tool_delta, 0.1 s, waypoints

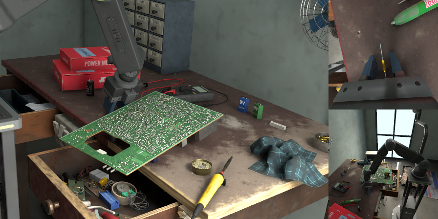R -117 469 1229, -30 89 34, 75 0 66, 34. Camera 489, 2 36 93, 100 -6 0

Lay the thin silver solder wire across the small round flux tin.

R500500500500500500473
